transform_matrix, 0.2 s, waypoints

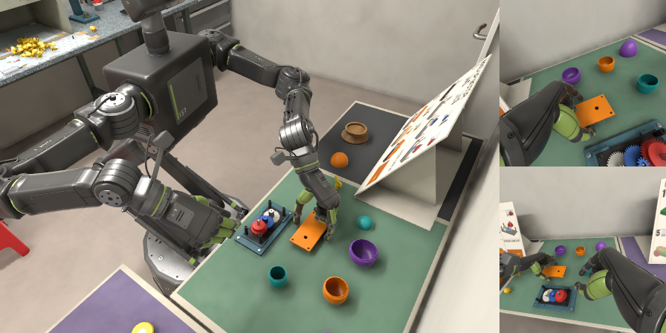R 441 -345 155, 21 66 -72, 94 -33 -2, 5, tips 15 32 124, 16 61 126, 6 43 74, -10 40 66, -22 39 59. L 563 -194 19, -6 -38 -92, -99 15 0, 44, tips 15 -7 124, 15 -87 125, 6 -44 75, -10 -40 66, -22 -39 60. Camera 709 -695 683, -39 64 -67, 88 47 -6
right matrix: 0.248 0.945 0.214 0.441 0.681 -0.327 0.655 -0.345 0.689 -0.017 -0.724 0.155; gripper: 0.005; thumb: 0.015 0.032 0.124; index: 0.016 0.061 0.126; middle: 0.006 0.043 0.074; ring: -0.010 0.040 0.066; little: -0.022 0.039 0.059
left matrix: -0.142 -0.988 -0.056 0.563 -0.913 0.153 -0.377 -0.194 0.381 -0.002 -0.924 0.019; gripper: 0.044; thumb: 0.015 -0.007 0.124; index: 0.015 -0.087 0.125; middle: 0.006 -0.044 0.075; ring: -0.010 -0.040 0.066; little: -0.022 -0.039 0.060

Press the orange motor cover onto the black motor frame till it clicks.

right matrix: 0.239 0.945 0.224 0.442 0.688 -0.328 0.648 -0.344 0.685 -0.001 -0.728 0.156; index: 0.016 0.060 0.126; ring: -0.010 0.042 0.065; little: -0.021 0.039 0.059
left matrix: -0.138 -0.989 -0.057 0.563 -0.914 0.150 -0.377 -0.195 0.381 0.000 -0.924 0.019; gripper: 0.030; thumb: 0.015 -0.016 0.124; index: 0.015 -0.076 0.125; ring: -0.010 -0.040 0.065
